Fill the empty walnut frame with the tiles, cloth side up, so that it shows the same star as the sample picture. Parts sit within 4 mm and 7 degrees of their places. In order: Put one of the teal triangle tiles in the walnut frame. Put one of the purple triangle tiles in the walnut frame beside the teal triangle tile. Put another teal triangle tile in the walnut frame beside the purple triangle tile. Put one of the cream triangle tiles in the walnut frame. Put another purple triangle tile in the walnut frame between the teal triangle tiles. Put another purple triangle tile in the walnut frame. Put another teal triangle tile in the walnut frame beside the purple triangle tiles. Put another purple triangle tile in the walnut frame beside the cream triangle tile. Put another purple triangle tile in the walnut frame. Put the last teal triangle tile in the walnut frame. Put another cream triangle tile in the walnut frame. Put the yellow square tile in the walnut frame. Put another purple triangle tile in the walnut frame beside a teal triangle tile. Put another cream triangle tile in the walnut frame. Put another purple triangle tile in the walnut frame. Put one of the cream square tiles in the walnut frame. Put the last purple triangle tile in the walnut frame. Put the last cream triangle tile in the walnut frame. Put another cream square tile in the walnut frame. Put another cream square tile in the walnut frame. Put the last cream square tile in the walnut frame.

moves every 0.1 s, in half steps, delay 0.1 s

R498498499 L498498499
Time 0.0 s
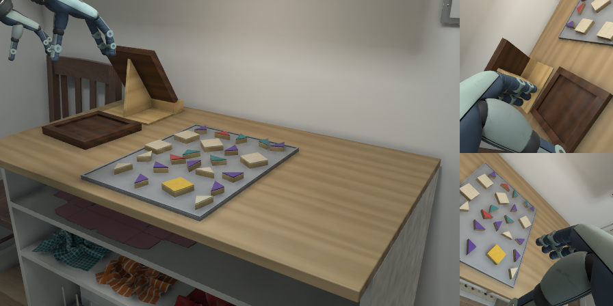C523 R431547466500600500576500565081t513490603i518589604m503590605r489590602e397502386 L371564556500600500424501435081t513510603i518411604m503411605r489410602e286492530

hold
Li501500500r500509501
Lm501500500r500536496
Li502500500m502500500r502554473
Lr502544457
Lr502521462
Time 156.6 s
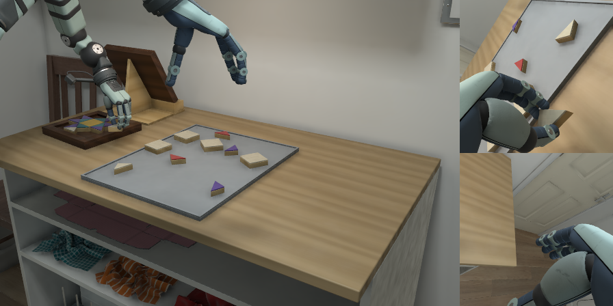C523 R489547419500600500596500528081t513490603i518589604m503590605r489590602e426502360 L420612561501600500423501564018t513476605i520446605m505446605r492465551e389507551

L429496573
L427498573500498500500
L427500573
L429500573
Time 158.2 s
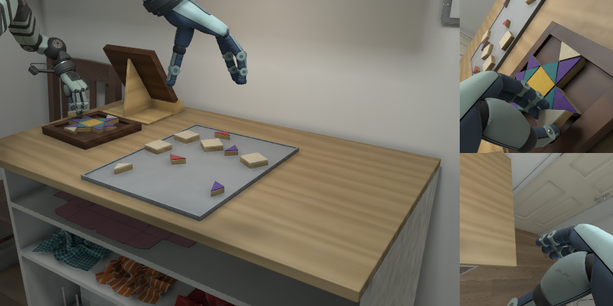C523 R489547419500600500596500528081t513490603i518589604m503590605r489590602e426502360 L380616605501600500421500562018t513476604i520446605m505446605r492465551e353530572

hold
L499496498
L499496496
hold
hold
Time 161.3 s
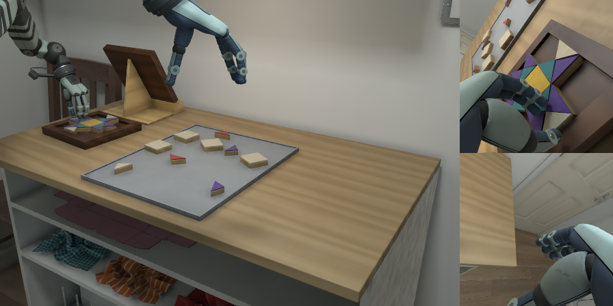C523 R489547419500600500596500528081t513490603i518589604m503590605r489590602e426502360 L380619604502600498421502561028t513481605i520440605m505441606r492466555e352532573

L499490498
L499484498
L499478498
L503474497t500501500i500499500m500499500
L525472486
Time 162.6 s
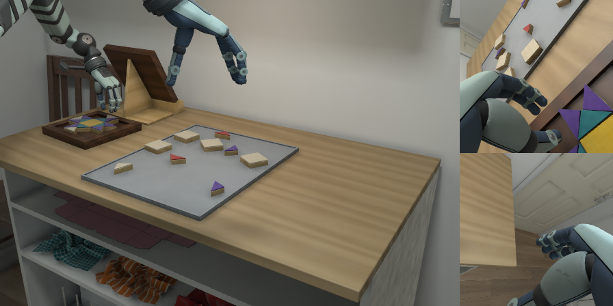C523 R489547419500600500596500528081t513490603i518589604m503590605r489590602e426502360 L408610591501600499420502560030t513482605i520439605m505440606r492466555e373517565

L599496451500498500500
L599498451
L599498453
L598498455502498499500
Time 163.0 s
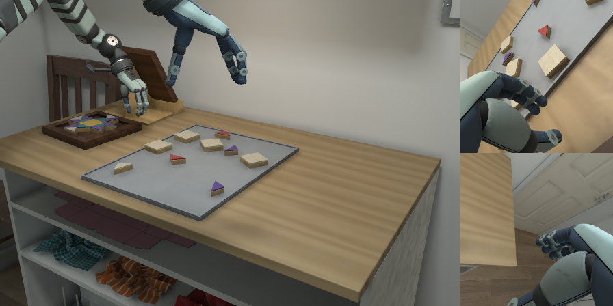C523 R489547419500600500596500528081t513490603i518589604m503590605r489590602e426502360 L432610580500600499419501559030t513482605i520439605m505440606r492466555e385516560

L599500453
L599502453500498500500
L596502455500498500500
L596504455
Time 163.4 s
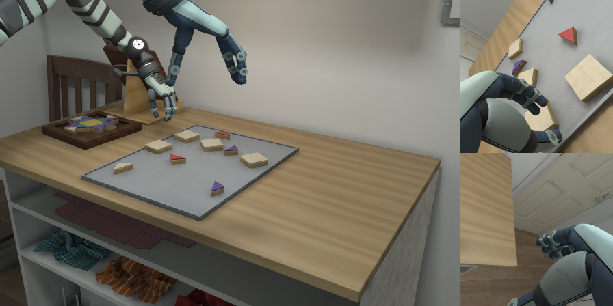C523 R489547419500600500596500528081t513490603i518589604m503590605r489590602e426502360 L454610570500600499418501558030t513482605i520439605m505440606r492466555e396518555

L596506455501498498500
L594508456
L582510461
L565514469500498500500
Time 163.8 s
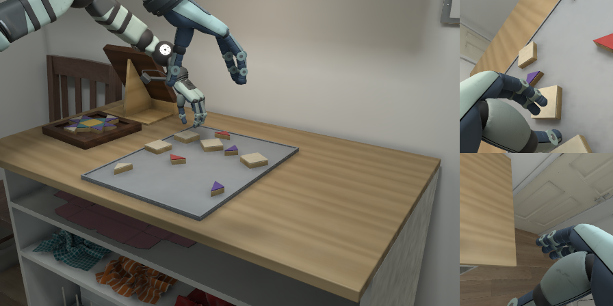C523 R489547419500600500596500528081t513490603i518589604m503590605r489590602e426502360 L474612561500600499418501557030t513482605i520439605m505440606r492466555e406525550

L546514478
L522508488
hold
hold
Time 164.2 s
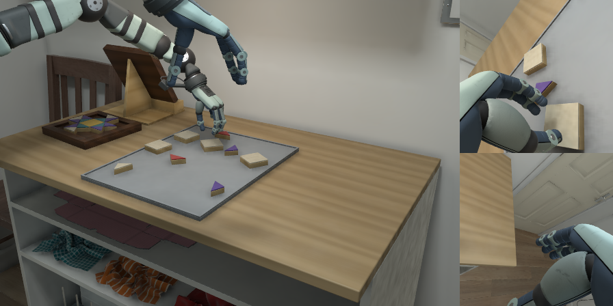C523 R489547419500600500596500528081t513490603i518589604m503590605r489590602e426502360 L485615556500600499417500556030t513482605i520439605m505440606r492466555e412532547

hold
hold
hold
L498500501
hold
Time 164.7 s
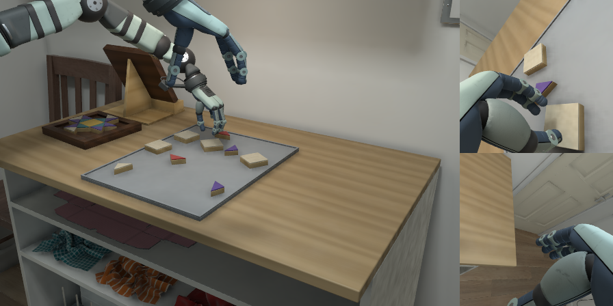C523 R489547419500600500596500528081t513490603i518589604m503590605r489590602e426502360 L485615556500600499417501556030t513482605i520439605m505440606r492466555e412532547

hold
hold
B503496500
B511487500
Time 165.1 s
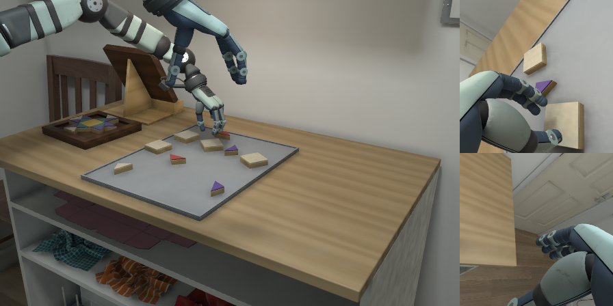C523 R489547419500600500596500528081t513490603i518589604m503590605r489590602e426502360 L485615556500600499417501556030t513482605i520439605m505440606r492466555e412532547

B520475500
L506500493502500501500 B526467501
B526467501
B520475500
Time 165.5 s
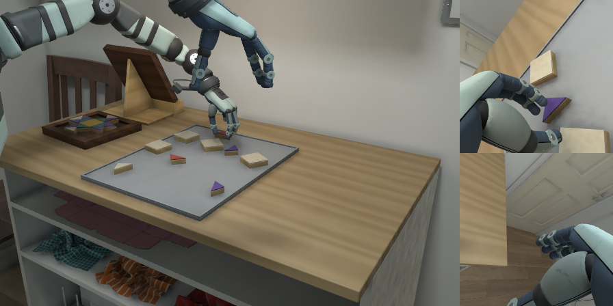C523 R501547411500600500596500528081t513490603i518589604m503590605r489590602e436503353 L496615548500600499417500556030t513482605i520439605m505440606r492466555e421532541

B509489500
hold
hold
hold
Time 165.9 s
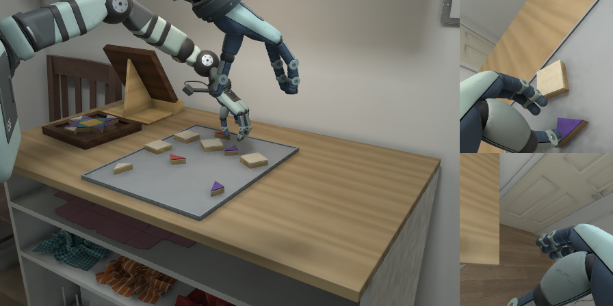C523 R505547408500600500596500528081t513490603i518589604m503590605r489590602e442502348 L501615545500600500417501556030t513482605i520439605m505440606r492466555e428531536

hold
hold
hold
hold
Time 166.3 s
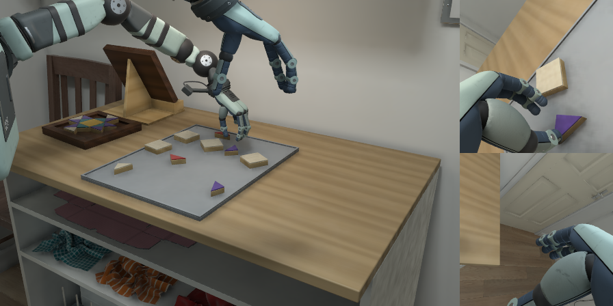C523 R506548408500600500596500528081t513490603i518589604m503590605r489590602e442502349 L501615545500600500417500556030t513482605i520439605m505440606r492466555e428532536

hold
hold
hold
L503520497
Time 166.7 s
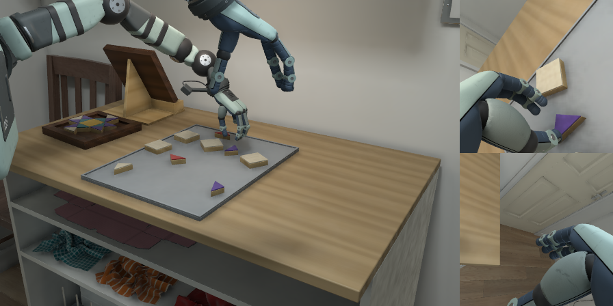C523 R505547408500600500596500528081t513490603i518589604m503590605r489590602e442502349 L501615545500600499417501556030t513482605i520439605m505440606r492466555e428532536

L503538497
L501540496
L498530499t500499500i500501500m500501500
L496518499i500502500
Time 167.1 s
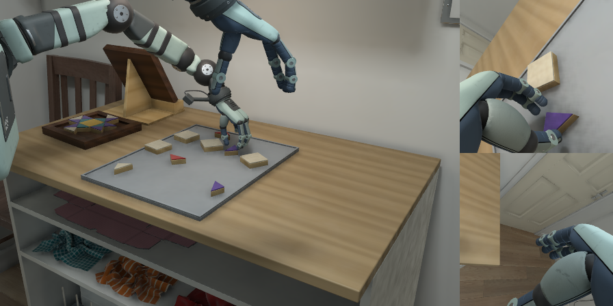C523 R505547408500600500596500528081t513490603i518589604m503590605r489590602e442502349 L502621545500600499417500556030t513482605i520439605m505440606r492466555e429537536

L496510499
Lt500499500
hold
Lt500498500i500502500m500503500
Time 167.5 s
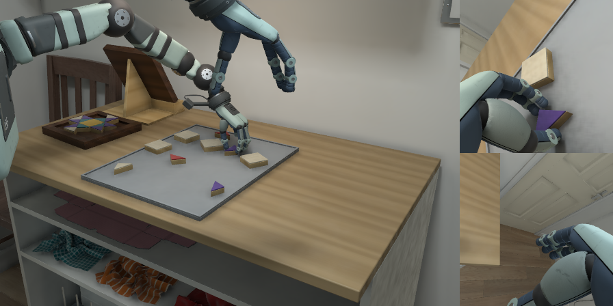C523 R505547408500600500596500528081t513490603i518589604m503590605r489590602e442502349 L501624545500600499417500556027t513480605i520441605m505440606r492466555e429539537

Lt500495500i500505500m500506500
Lt500495500i500505500
Lt500495500i500506500m500506500
Lt500501500i500506500
Lt500497499i499502499m500502499
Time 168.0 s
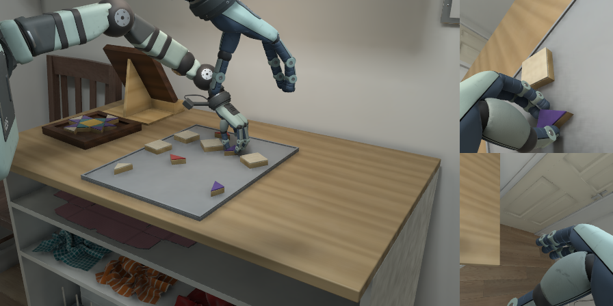C523 R505547408500600500596500528081t513490603i518589604m503590605r489590602e442502349 L501624545500600499417501556019t513477605i520446606m505446606r492466555e429539537

Lt500493498i499501499m500502498r500500498
L498492499t501492498
L498482499t501492498i500503499m500504499r500500497
L499470498
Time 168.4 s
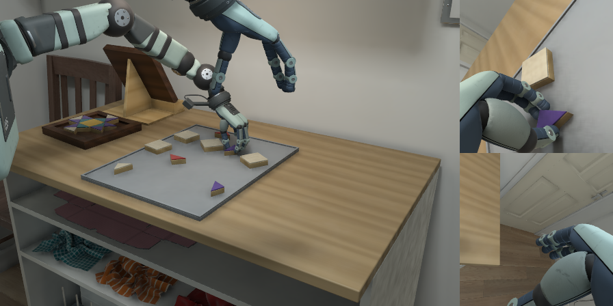C523 R505547408500600500596500528081t513490603i518589604m503590605r489590602e442502349 L501624545500600499417500556017t513476604i520446605m505446605r492466554e429538537

L494464500r500500498
L476466512t500494499r500500498
L453470526498502499500
L428476540
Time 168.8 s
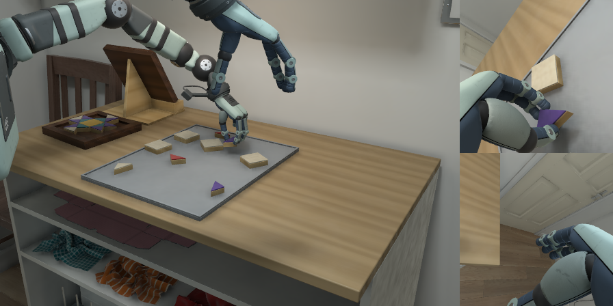C523 R505547408500600500596500528081t513490603i518589604m503590605r489590602e442502349 L500617546500600500417500556017t513476604i521447605m505447606r492466551e428533537

L413482550498502499500r500499499
L407488555499502498500
L408490553499504498500
L408492553497502497500
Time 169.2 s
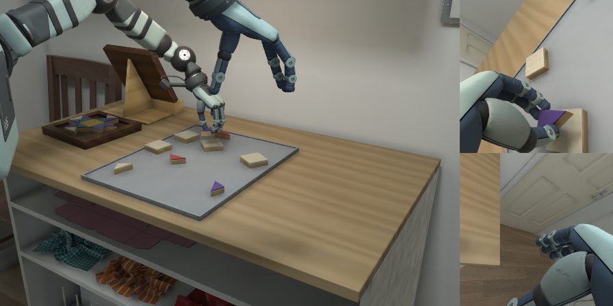C523 R505547408500600500596500528081t513490603i518589604m503590605r489590602e442502349 L484614556502600499418502557017t513476605i521447605m505447606r492466550e418526543

L410494553497502497500
L407494555
L409494551499502498500
L409496551497502497500
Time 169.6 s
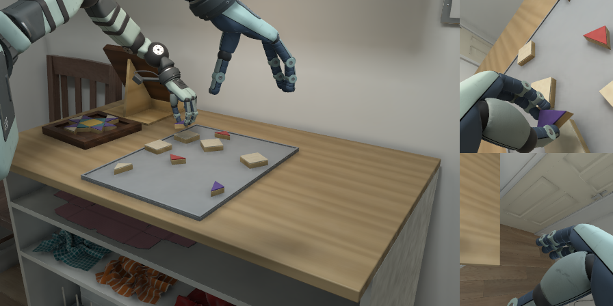C523 R505547408500600500596500528081t513490603i518589604m503590605r489590602e442502349 L467613566504600497419505558017t513476605i521447605m505447606r492465550e407523550

L408496553497502497500
L410496553497502497500
L408498553497502497500
L406500552497502495500
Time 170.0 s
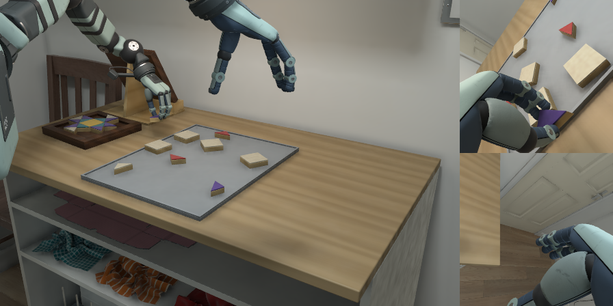C523 R505547408500600500596500528081t513490603i518589604m503590605r489590602e442502349 L446612579506600495420508559017t513476605i521447605m505447606r492465550e394526556

L409500551497502495500
L408500553495502495500
L410500551
L410502553497502495500
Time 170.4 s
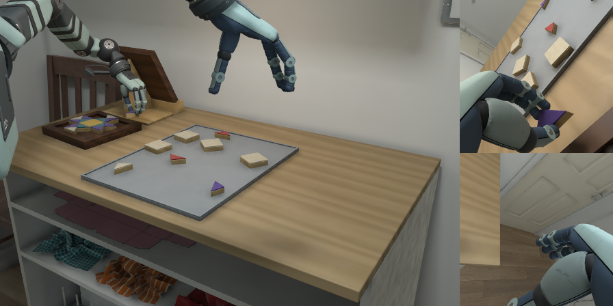C523 R505547408500600500596500528081t513490603i518589604m503590605r489590602e442502349 L426612591510599492421513560017t513476605i521447605m505447606r492465550e378535562

L410504551495502495500
L413508548495500495500
L423508543495502495500
L439510532495502495500
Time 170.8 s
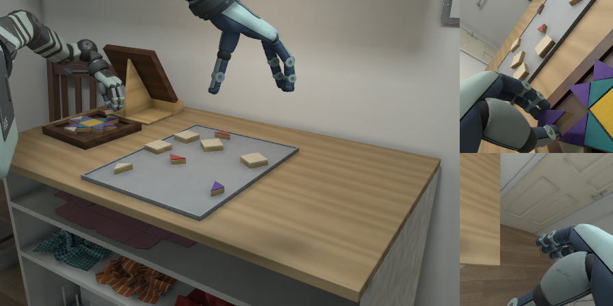C523 R505547408500600500596500528081t513490603i518589604m503590605r489590602e442502349 L407613603514598489422518560017t513476605i521447605m505447606r492465550e362550564

L457510521495502495500
L479508509
L493502502
hold
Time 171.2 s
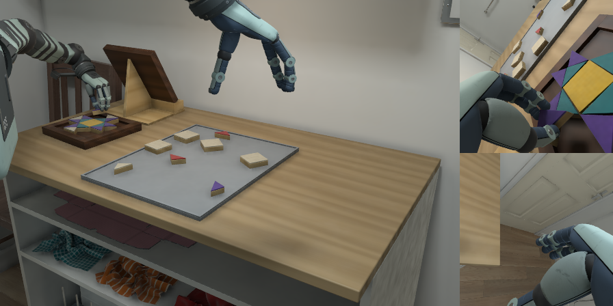C523 R505547408500600500596500528081t513490603i518589604m503590605r489590602e442502349 L398616609518597486423523560017t513476605i521447605m505447606r492465550e360554563

hold
L499502496504500501500
L500506492506498502500
L500510492
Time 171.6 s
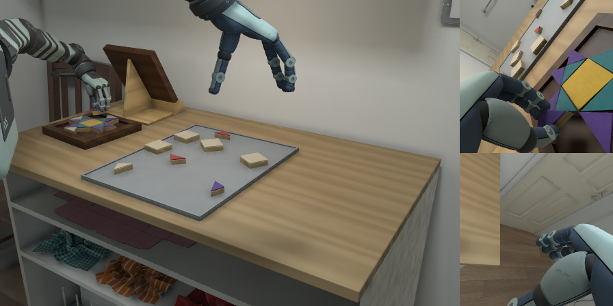C523 R505547408500600500596500528081t513490603i518589604m503590605r489590602e442502349 L398616609517598486423522560017t513476605i521447605m505447606r492465550e360554563

L500512494
L500508494
L500504492
L500502492
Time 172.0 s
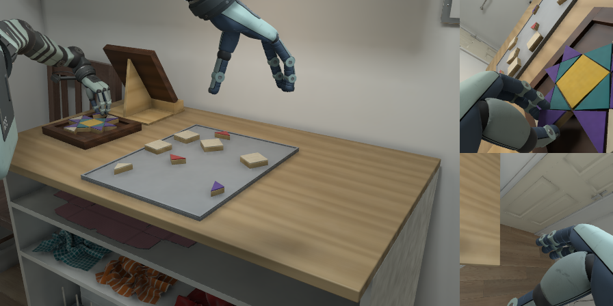C523 R505547408500600500596500528081t513490603i518589604m503590605r489590602e442502349 L398618608516598488423520560017t513476605i521447605m505447606r492465550e359555563

Lt500495499i499502500m500503499
L499500498t500498500i500501500m500501500
L499502498t500501500i500499500m500499500
hold
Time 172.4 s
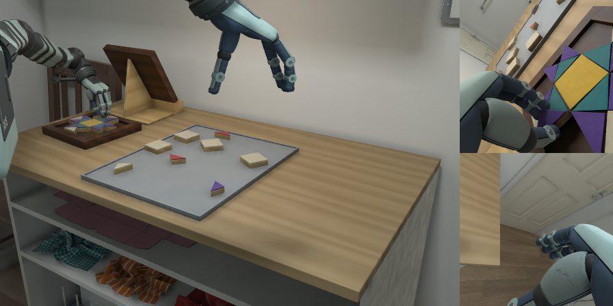C523 R505547408500600500596500528081t513490603i518589604m503590605r489590602e442502349 L398619608517598488423520560017t513477605i520447606m505447606r492465550e359555563

L501498496t500501500i500499500m500499500
L502496494t500501500i500499500m500499500
L504494493t500503500i500496500m500497500
L504496493t500504500i500495500m500494500r500500502
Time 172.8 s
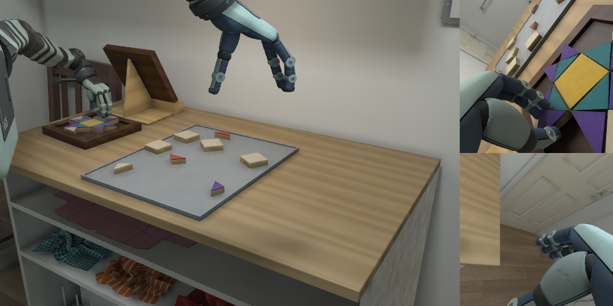C523 R505547408500600500596500528081t513490603i518589604m503590605r489590602e442502349 L398620607517598488423520560020t513478605i521445605m505446606r492465550e359555563

L504496493t500503500r500501503
Lt500501500m500497499r500501504
Li499499500r500500503
Lr500500502
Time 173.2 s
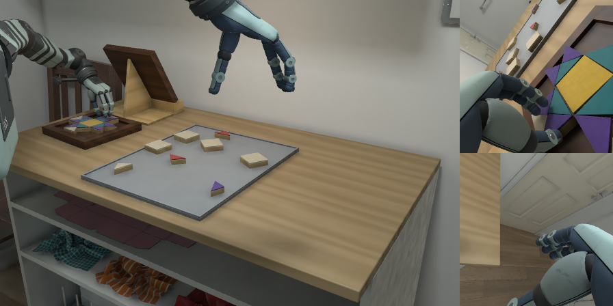C523 R505547408500600500596500528081t513490603i518589604m503590605r489590602e442502349 L399619607517598488423520560028t513482605i521441605m505440606r492466552e359555563

Lr500500502
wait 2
L496492499
L494484500
L496476499
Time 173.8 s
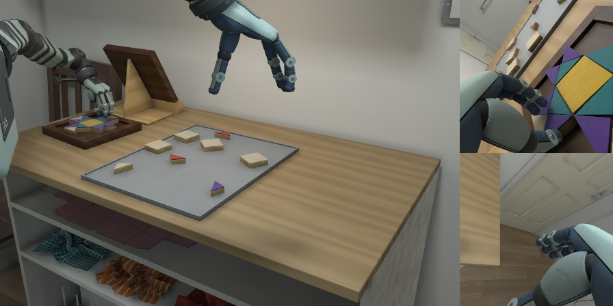C523 R505547408500600500596500528081t513490603i518589604m503590605r489590602e442502349 L399619607517598488423520560029t513482605i520440605m505440605r492466556e359555563

L502474494t500501500i500499500m500499500
L521474483501498502500t500504500i500495500m500495500
L547476468505494505500t500508500i500492500m500492500
L571482449506492508500t500511500i500490500m500490500
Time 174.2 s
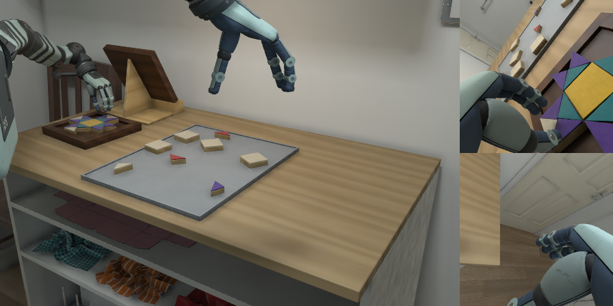C523 R505547408500600500596500528081t513490603i518589604m503590605r489590602e442502349 L399615607516598489422520560030t513482605i520440606m505440605r492466556e359554563

L585486437503492505500t500512500i500489500m500489500e580418502
L596488427499488504500t500510500i500491500m500491500e601388489
L599488429501484504500i500494500e608386471
L599492429505482505500
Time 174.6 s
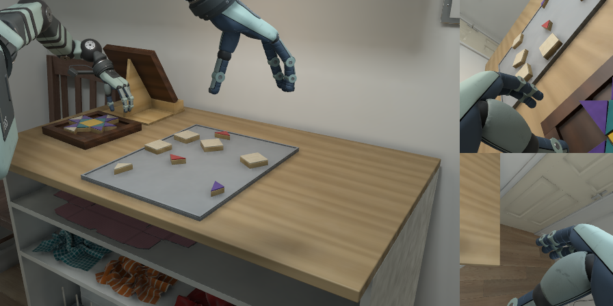C523 R505547408500600500596500528081t513490603i518589604m503590605r489590602e442502349 L418612594512599492418514555056t512495605i520426606m505426605r492466556e375538563

L599496429505480505500
L604498428503480505500
L604500428503478505500
L604500428503476505500
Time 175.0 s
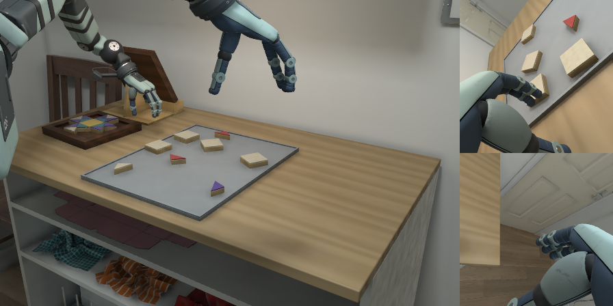C523 R505547408500600500596500528081t513490603i518589604m503590605r489590602e442502349 L437611581509599495411510544062t512498605i520424606m505424605r492466556e396521554

L604500428503476505500
L604500426501476504500
L604500428501474502500
L605502430501470502500
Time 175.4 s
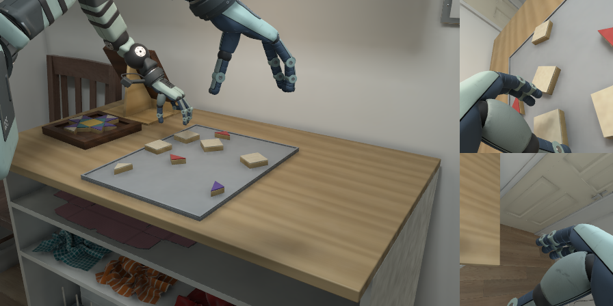C523 R505547408500600500596500528081t513490603i518589604m503590605r489590602e442502349 L460612566505600498404506529062t512498605i520424606m505424605r492466556e412514541

L603504430501468504500
L603504430501468504500
L603506430501466502500
L603506430500462500500
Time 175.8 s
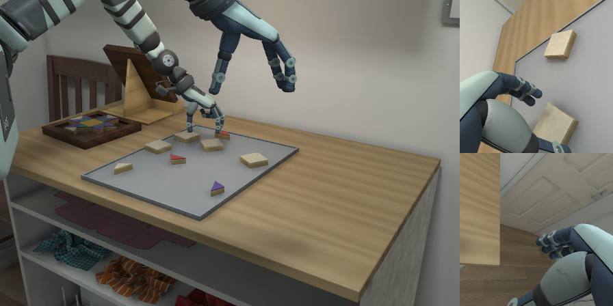C523 R505547408500600500596500528081t513490603i518589604m503590605r489590602e442502349 L482613551502600499400502507062t512498605i520424606m505424605r492466556e425513526

L601508431499460502500
L593510437499460502500
L580512446500458500500
L557514462500462500500
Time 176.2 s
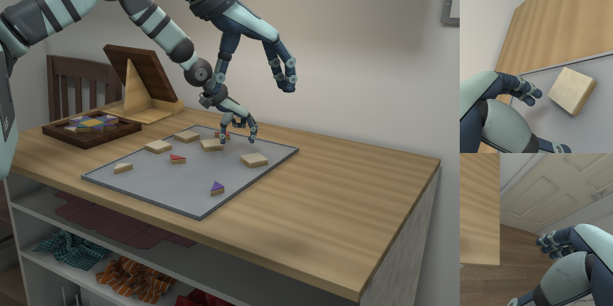C523 R505547408500600500596500528081t513490603i518589604m503590605r489590602e442502349 L506616534500600499403500476062t512498605i520424606m505424605r492466556e435517511

L531512480500472500500
L510508493501482498500
L501502498
hold
